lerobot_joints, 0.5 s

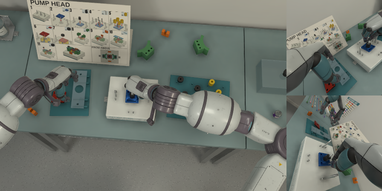R joints 128 36 -85 115 65 -57 22, 719 72 109, 29 0 -96, 47 87 15, 0, tips 21 48 153, 24 70 155, 9 56 78. L joints -15 103 61 116 95 -56 29, 683 337 154, -5 -20 -98, -97 24 0, 43, tips 21 -15 153, 21 -101 154, 8 -55 93. Torso joints 292. Base. Camera 250 21 1437, 32 2 -95, 8 -100 1
{"right_j1.pos": 128.2, "right_j2.pos": 36.3, "right_j3.pos": -85.1, "right_j4.pos": 115.4, "right_j5.pos": 65.3, "right_j6.pos": -56.5, "right_j7.pos": 22.1, "right_grip.pos": 0, "right_thumb_x.pos": 21.4, "right_thumb_y.pos": 47.6, "right_thumb_z.pos": 152.9, "right_index_x.pos": 24.4, "right_index_y.pos": 69.8, "right_index_z.pos": 154.7, "right_middle_x.pos": 8.6, "right_middle_y.pos": 55.7, "right_middle_z.pos": 78.5, "left_j1.pos": -15.2, "left_j2.pos": 103.2, "left_j3.pos": 61.1, "left_j4.pos": 116.2, "left_j5.pos": 95.3, "left_j6.pos": -56.4, "left_j7.pos": 29.5, "left_grip.pos": 36, "left_thumb_x.pos": 21.3, "left_thumb_y.pos": -14.6, "left_thumb_z.pos": 153.2, "left_index_x.pos": 21.3, "left_index_y.pos": -101.0, "left_index_z.pos": 154.4, "left_middle_x.pos": 8.4, "left_middle_y.pos": -54.7, "left_middle_z.pos": 93.0, "t1.pos": 291.5, "forward.pos": 0.0, "left.pos": 0.0, "turn_left.pos": 0.0}

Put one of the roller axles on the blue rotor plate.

{"right_j1.pos": 128.1, "right_j2.pos": 36.4, "right_j3.pos": -85.1, "right_j4.pos": 115.8, "right_j5.pos": 65.1, "right_j6.pos": -56.6, "right_j7.pos": 22.3, "right_grip.pos": 0, "right_thumb_x.pos": 20.9, "right_thumb_y.pos": 46.4, "right_thumb_z.pos": 152.9, "right_index_x.pos": 24.4, "right_index_y.pos": 71.0, "right_index_z.pos": 154.7, "right_middle_x.pos": 8.6, "right_middle_y.pos": 55.7, "right_middle_z.pos": 78.3, "left_j1.pos": -15.2, "left_j2.pos": 103.2, "left_j3.pos": 61.1, "left_j4.pos": 116.2, "left_j5.pos": 95.3, "left_j6.pos": -56.4, "left_j7.pos": 29.5, "left_grip.pos": 36, "left_thumb_x.pos": 21.3, "left_thumb_y.pos": -14.2, "left_thumb_z.pos": 153.2, "left_index_x.pos": 21.3, "left_index_y.pos": -100.7, "left_index_z.pos": 154.4, "left_middle_x.pos": 8.5, "left_middle_y.pos": -54.7, "left_middle_z.pos": 93.1, "t1.pos": 291.5, "forward.pos": 0.0, "left.pos": 0.1, "turn_left.pos": 0.0}
